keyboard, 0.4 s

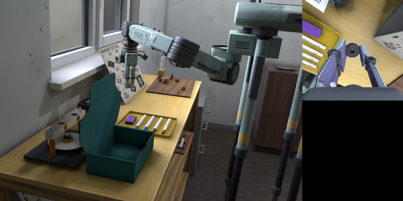R -78 383 1375, 0 100 0, -34 0 94, 28. Base. Camera 521, 2 32 95, 100 -7 0

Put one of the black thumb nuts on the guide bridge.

> a40 r5 s81 q16 x11
